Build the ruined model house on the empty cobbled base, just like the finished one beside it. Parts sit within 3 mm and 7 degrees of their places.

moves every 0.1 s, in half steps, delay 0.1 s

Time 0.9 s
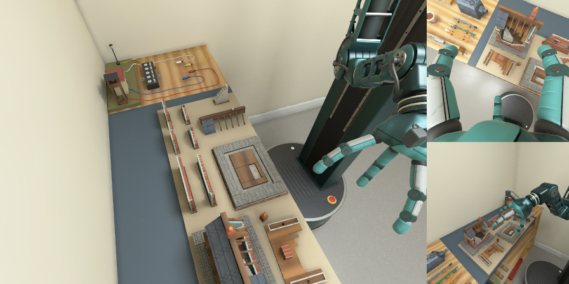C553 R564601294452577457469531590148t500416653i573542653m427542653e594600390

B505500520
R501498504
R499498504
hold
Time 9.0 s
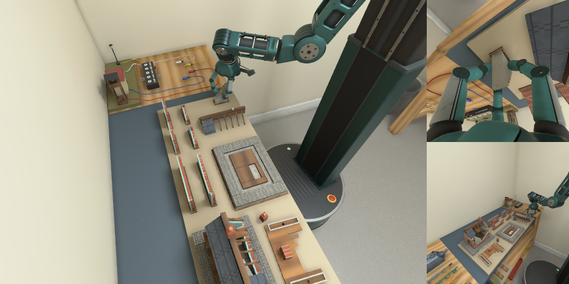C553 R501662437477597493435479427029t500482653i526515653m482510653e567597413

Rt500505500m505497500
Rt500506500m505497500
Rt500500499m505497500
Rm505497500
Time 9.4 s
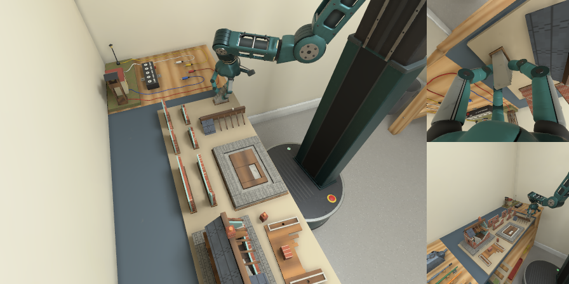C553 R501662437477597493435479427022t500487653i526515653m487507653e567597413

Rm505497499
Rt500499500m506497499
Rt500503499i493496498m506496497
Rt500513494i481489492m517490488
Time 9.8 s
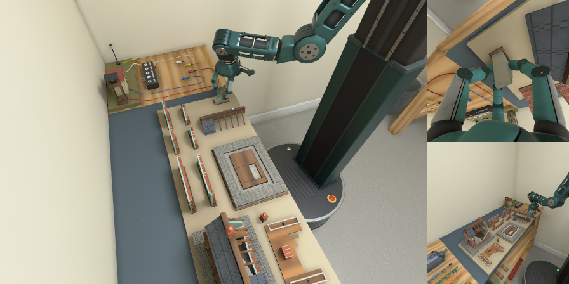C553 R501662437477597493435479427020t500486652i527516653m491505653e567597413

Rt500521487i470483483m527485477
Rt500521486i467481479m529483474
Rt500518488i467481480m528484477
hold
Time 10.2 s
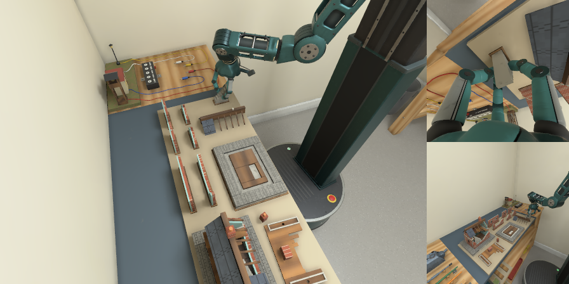C553 R501662437477597493435479427012t500493649i526515652m495503651e567597413

hold
Rt500514491m526486478
hold
Rm526486478
Rm526486478
hold
R500492500
R500484500m526487478
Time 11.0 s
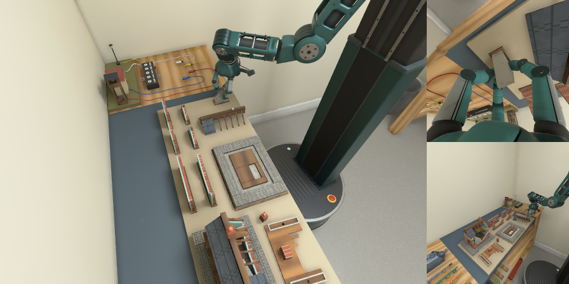C553 R501662437477597493435479427010t500496648i526515652m496502651e567597413

R502474500m526487478
R502468500m526485476
R500470500
R500476500
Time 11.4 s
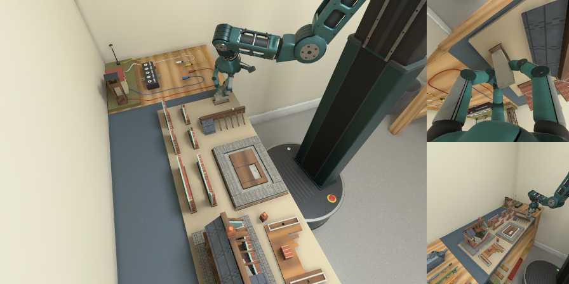C553 R501657437477597493435479427009t500496648i526515652m496502651e567597413

R500486500
hold
hold
R497498495500502502500
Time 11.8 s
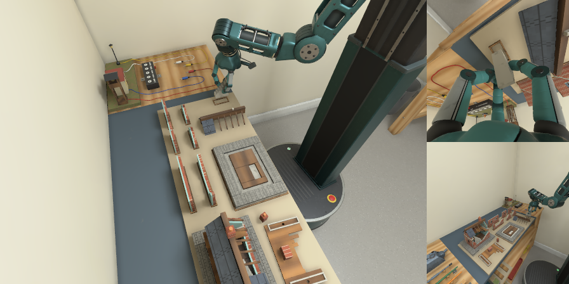C553 R501654437477597493435479427009t500496648i526515652m496502651e567597413

R495496487501504506500
R493490477501508512500
R491486467499512516500
R491480457498516521500
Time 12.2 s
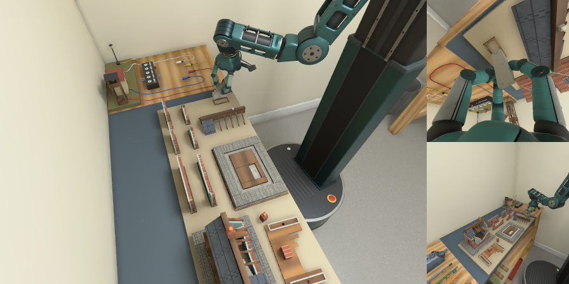C553 R500652434471595494433475430009t500496648i526515652m496502651e569598412

R489476449495518526500
R491474447492520528500
R492474444487520527500
R494478440483522524500
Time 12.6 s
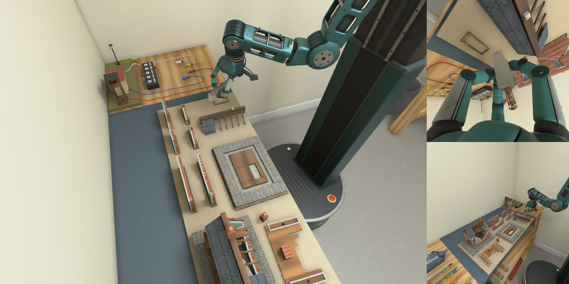C553 R497647423453588496430460441009t500496648i526515652m496502651e576600409

R497482437478524523500m526485477
R504490432475524518500
R509496427474524512500
R511504424473526506500
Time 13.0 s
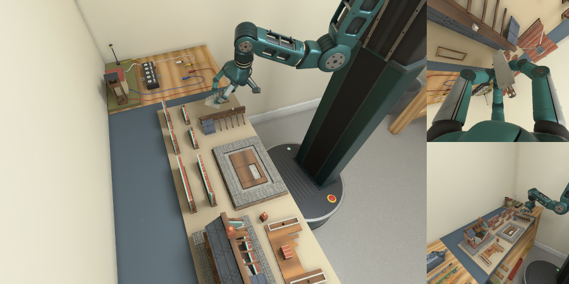C553 R497644409440579492429442461009t500496648i526515652m496502651e583601407

R515510423471526500500
R518514423472524496500
R521516424474524491500
R523518426475526489500
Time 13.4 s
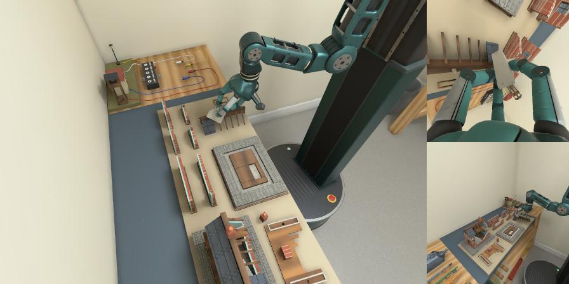C553 R500646393438578489423437487009t500496648i526515652m496502651e586602406

R525518425477526487500
R528518427478526482500
R528514429479528480500
R529512433483528479500
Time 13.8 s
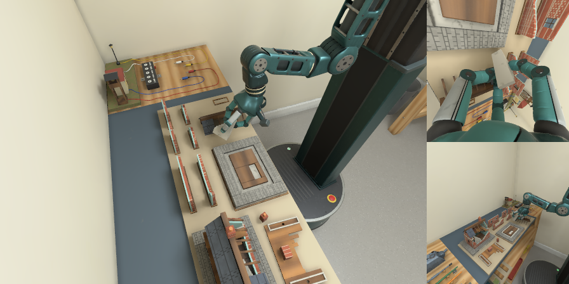C553 R506650377445583488417446512009t500496648i526515652m496502651e586602404

R529510433485528479500
R530506437489528478500
R532500440495528475500
R534498446499528474500
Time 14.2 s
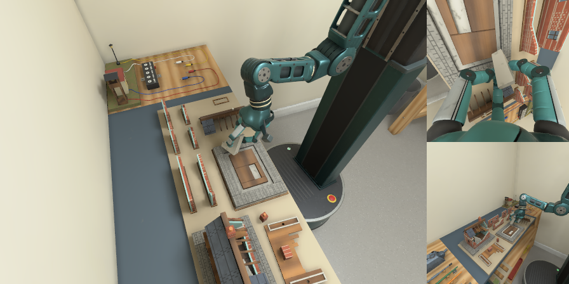C553 R513652363456590491414462534009t500496647i526515652m496502651e583601402

R534496448501528475500t500514491
R535496452505528476500t500515491i487492492m527484476
R535498454507528476500
R534502458509526476500t500516490
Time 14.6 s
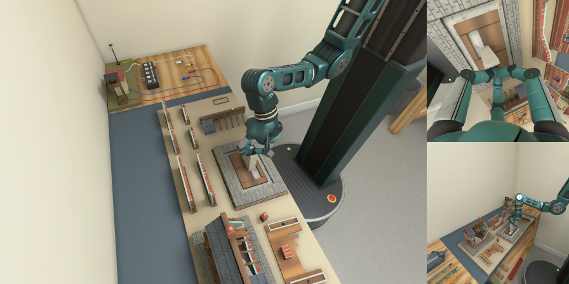C553 R521651353472596501417476551000t500496648i508504645m495503651e578600397

R533504460512524479500i486492491m529483474
R526506470511520485500t500493505i510506508m501499501
R513506485t500496504i508504507
Ri506503506m501499500
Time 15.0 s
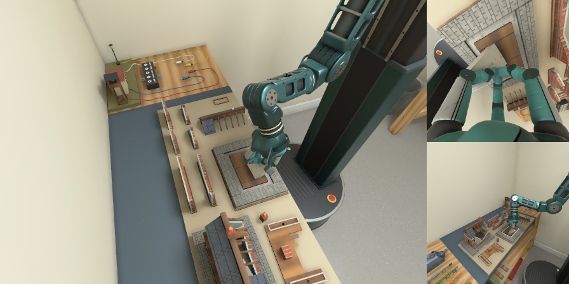C553 R527652345486598512424482562000t500493650i510506648m494504654e574598391

Rt500501501i500500502
R500500502500500500500t500503501
R500500500i496498500
R500500498t500495500i498499500m496502498
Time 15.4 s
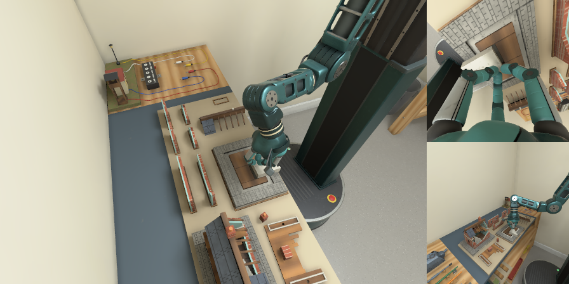C553 R527652346486598512424482562004t500493653i513507652m493504654e574598390

R497498495498496500500t500488499i503502500m491505498
R494494491495488503500t500486499i509505500m487507498
R488492484491478506500t500483500i514508500m484509500
R485494477488468509500t500483500i515509500m485509500
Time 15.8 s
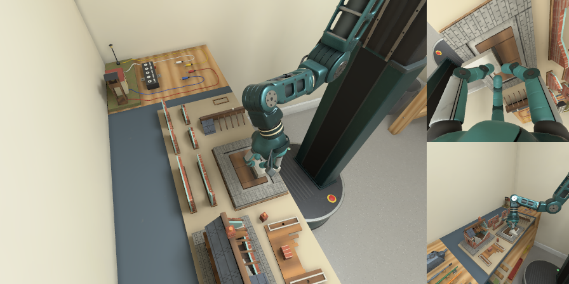C553 R526652344484598509421482558021t500481652i516509652m484509652e573598390

R479498468486456511500
R476502462484446513500t500505500i496498500m504498500
R475506460485440517500t500504500i496498500m504498500
R478510462490438520500t500498500i502501500m498501500
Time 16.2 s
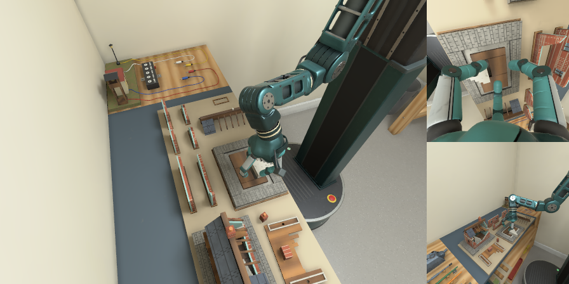C553 R521651337476597491407479531041t500472652i525514652m475514652e571597388

R478510464494436522500
R480510465498434521500
R484508471503434522500
R484506475505436522500
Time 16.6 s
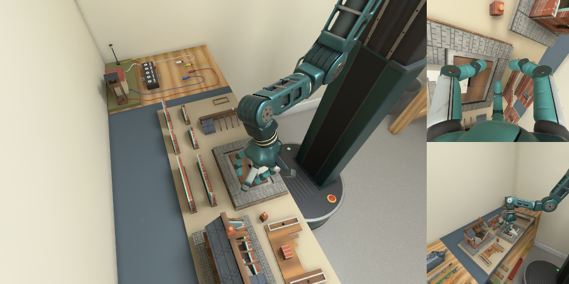C553 R517654329469592475407465487049t500467652i528516652m472516652e569595384

R488504482508436519500
R491502486514436518500
R494502489516436517500
R496498493518436517500
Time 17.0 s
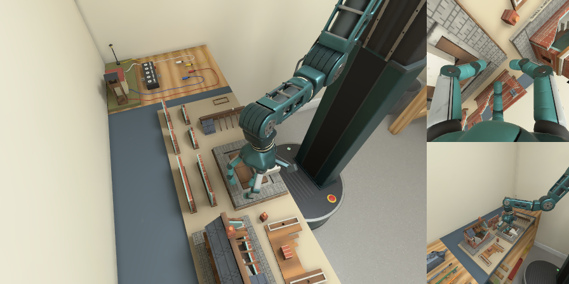C553 R514654325471590467429456445050t500467652i529517652m471516652e567593380

R499498496520438518500
R502496500520438518500
R504494501520438518500
R507492505522438518500
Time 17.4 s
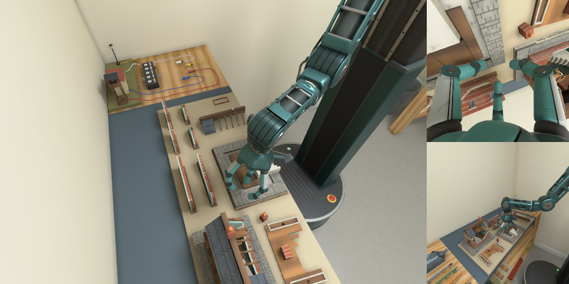C553 R514654324474591467468460414050t500467652i529517652m471516652e567592377

R509492506523440522500
R512492508523440524500
R514492509524442526500
R517492513524444526500
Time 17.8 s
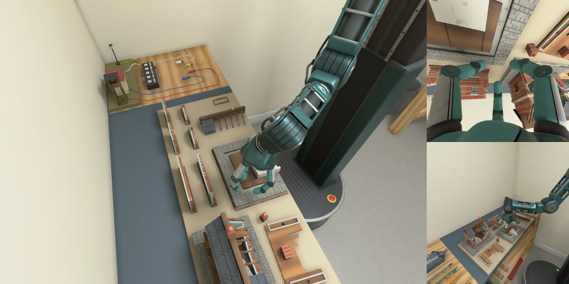C553 R516652326474592471514474405050t500467652i529517652m471516652e573594378

R519490514525446530500
R519490514525446533500
R522490516528448535500
R524492515528452537500
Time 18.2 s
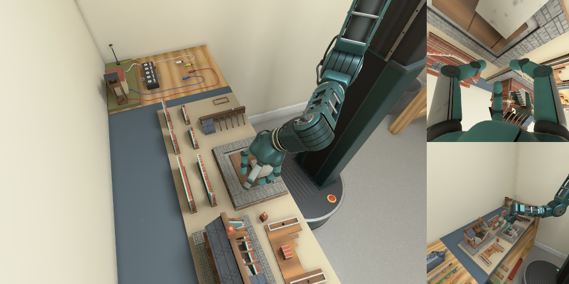C553 R520650329464590476554499416050t500467652i529517652m471517652e582598384

R526492517531454539500
R526494519531456540500
R528494519533458542500
R529496520536462544500
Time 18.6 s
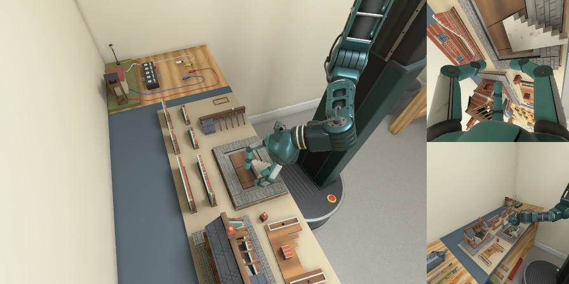C553 R525648333447583481574534442050t500467652i529517652m471517652e590601394

R529498522538464543500
R531502522538468543500
R532506524540472543500
R532510526539474541500
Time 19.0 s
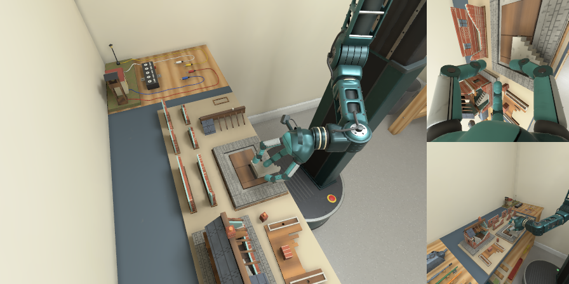C553 R531648337427567486568569475050t500467652i529517652m471517652e594602403

R528516527534480536500
R523518524528486527500
R516518519520492518500
R509514514512496510500
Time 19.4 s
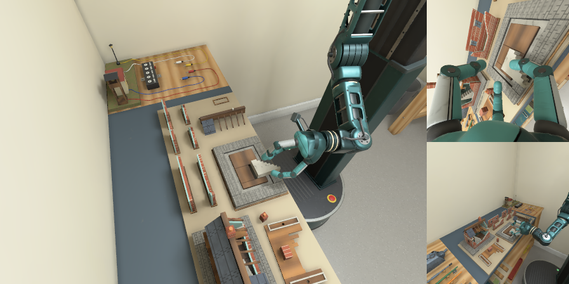C553 R536650343414551489551586502050t500467652i529517652m471517652e595602406

R506508507505498503500
hold
hold
hold
R498512500
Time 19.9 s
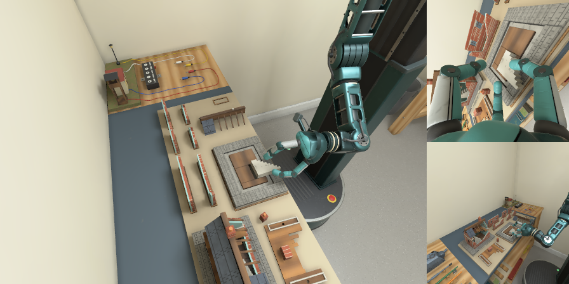C553 R537652344413549490548587506050t500467652i529517652m471517652e595602406

R498524500
R498530498
R498530498
R498524500
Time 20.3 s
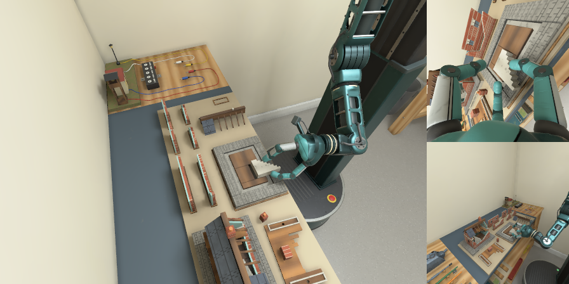C553 R537656344413549490548587506050t500467652i529517652m471517652e595602403

R500514500
hold
R500502500
hold
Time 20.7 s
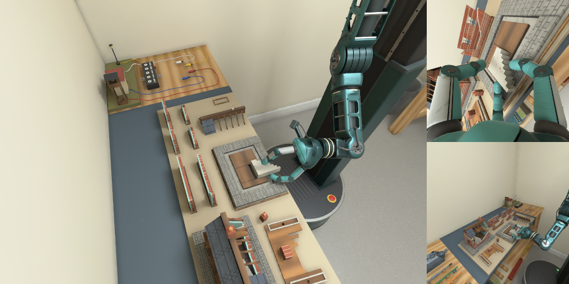C553 R537659344413549490548587506050t500467652i529517652m471517652e595602399

Rt500505500i496497500m505497500
Rt500510500i491495500m509495500
Rt500511500i490494500m510494500
Rt500502500i497498499m503498499
Rt500504498i493496497m507496497
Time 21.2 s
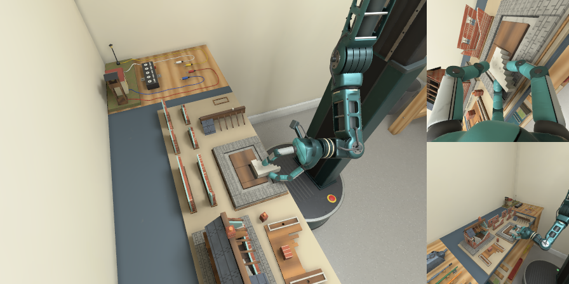C553 R537659344413549490548587506034t500475652i522513653m478513653e595602399

Rt500503498i493496496m507496496
Rt500508498i490494496m511494496
Ri489494496m511494496
Rt500505498i488493495m512493495
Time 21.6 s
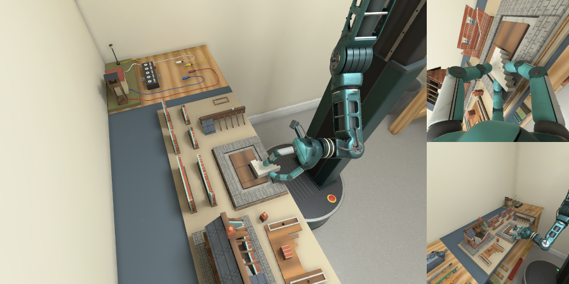C553 R537659344413549490549587506029t500480650i521512652m480512652e595602399

Rt500503499i487492495m512493495
Rt500503499i486492494m513492494
Rt500503499i485491493m514492493
Rt500503498i484491492m515491492
Rt500503498i483490491m516491492
Ri482489490m517490491
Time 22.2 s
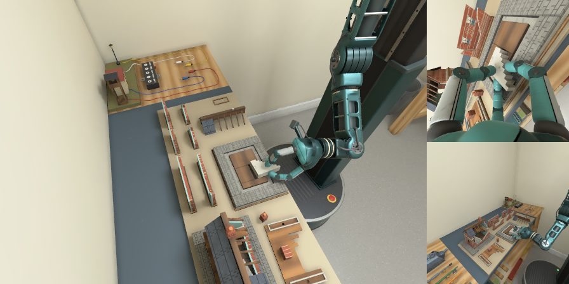C553 R537659344413549490549587506023t500488648i521512652m480511652e595602399

Rt500502499i481489490m518489490
hold
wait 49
R500494500
R500488500
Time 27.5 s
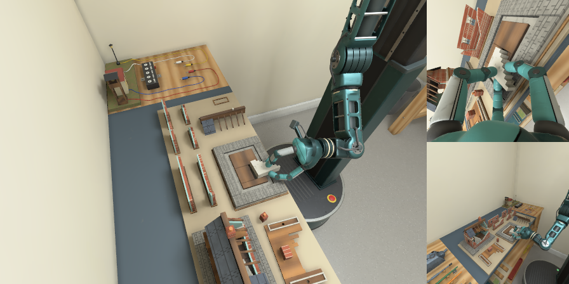C553 R537659344413549490549587506022t500490646i521512652m480511652e595602399

R500482500
R500476502502500500500
R500474502
R500474500
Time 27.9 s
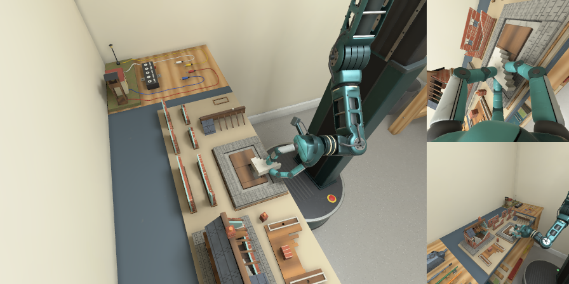C553 R537655344414549490549587506022t500490646i521512652m480511652e595602403

R500484500
hold
hold
hold
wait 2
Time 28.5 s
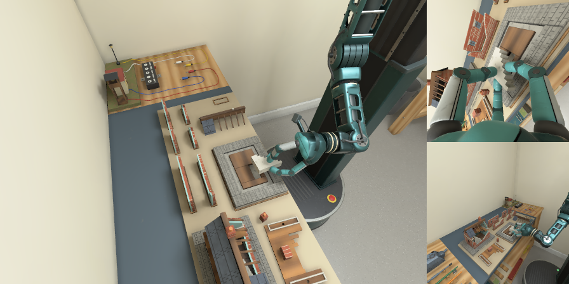C553 R537652344413549490549587506022t500490646i521512652m480511652e595602405

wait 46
R494496493499502496500
R488494484498502490500
R479488476500504480500
R471484471503506465500
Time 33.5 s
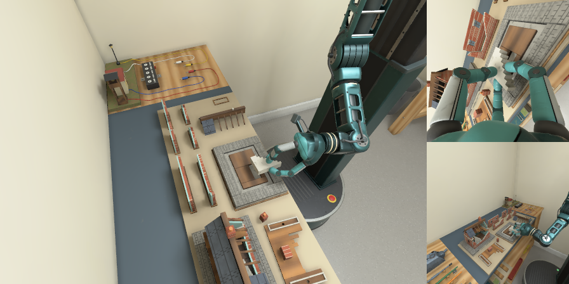C553 R536652342415552491552585505022t500490646i521512652m480511652e595602405

R468480474504504450500
R470478482504500440500
R472476492503498436500
R475476497502494434500
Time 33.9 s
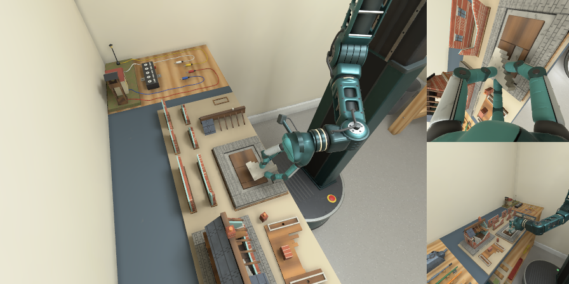C553 R530649338437578495577563505022t500490646i521512652m480511652e594602405

R482484502504488434500
R487492505507484437500
R489500504518484439500
R488506502526486439500
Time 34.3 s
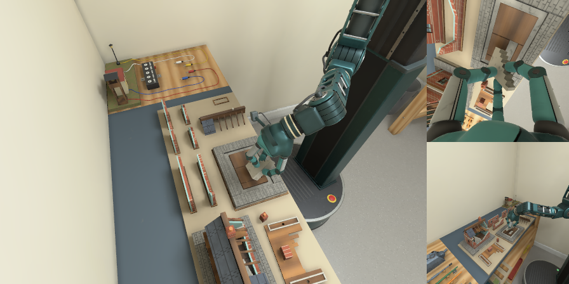C553 R527646338480598495597521513022t500490646i521512652m480511652e590602399

R488512501532488440500
R486514501533488442500
R486516501527490451500
R486520503521492463500
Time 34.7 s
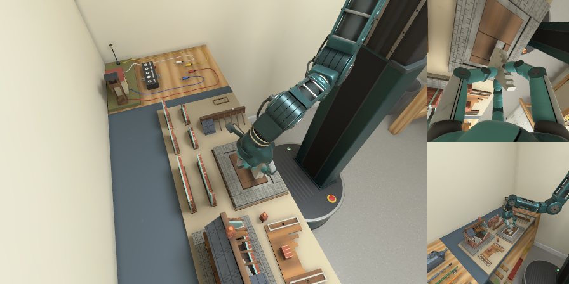C553 R525649339523596516594474521022t500490646i521512652m480511652e573595382

R489520504515494476500
R491514504512496487500
R496508501505498495500
hold
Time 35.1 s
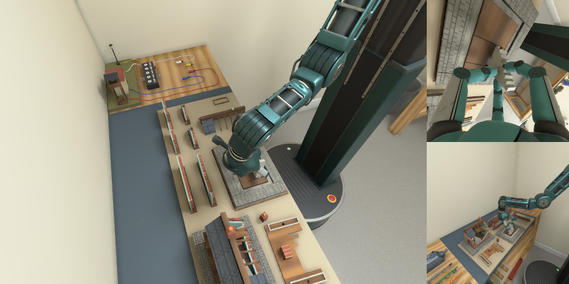C553 R523652340540587529586453521022t500490646i521512652m480511652e562588373

hold
hold
R502502502
R502502502500498500500
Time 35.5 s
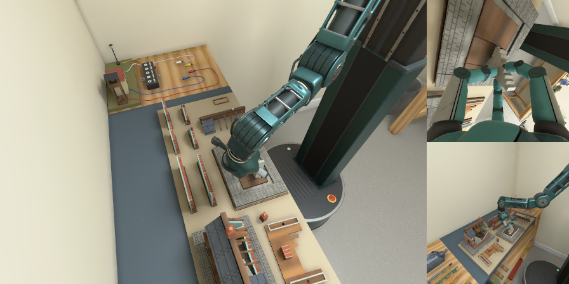C553 R523652340540586530586453521022t500490646i521512652m480511652e561587373

R502508502
R500510500
R498510502
R496504503
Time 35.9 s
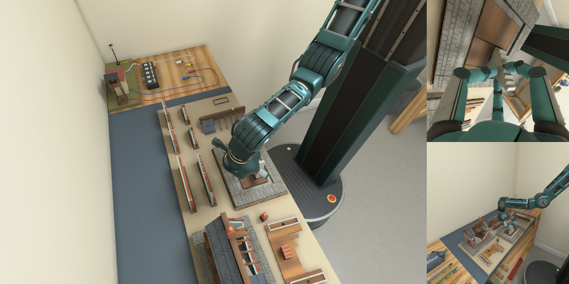C553 R523654340540586530585453521022t500490646i521512652m480511652e561588373

R498506502502500500500
R502508500504500501500
R503510495509500504500
R503512493511500504500
